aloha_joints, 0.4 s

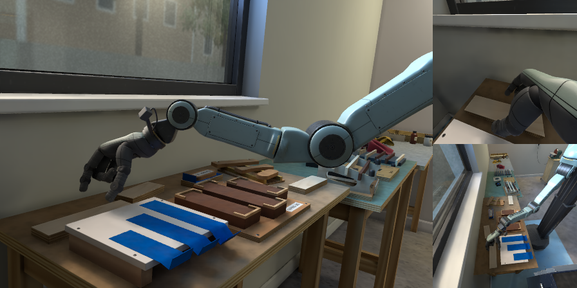R joints -26 44 59 6 -55 40, 792 424 34, 3 55 -83, 100 -6 0, 48, tips 20 10 149, 20 102 150, 8 52 90, -13 48 80. Torso joints 763. Base. Camera 162 986 304, 49 -85 -18, -86 -51 8
[-0.461, 0.762, 1.032, 0.103, -0.961, 0.699, 0.42, 0.020, 0.010, 0.149, 0.020, 0.102, 0.150, 0.008, 0.052, 0.090, -0.013, 0.048, 0.080, 0.763, 0.000, 0.000, 0.000]

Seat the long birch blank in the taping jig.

[-0.443, 0.793, 0.912, 0.128, -0.879, 0.652, 0.42, 0.020, 0.010, 0.149, 0.020, 0.102, 0.150, 0.008, 0.052, 0.090, -0.013, 0.048, 0.080, 0.763, 0.000, 0.000, 0.000]
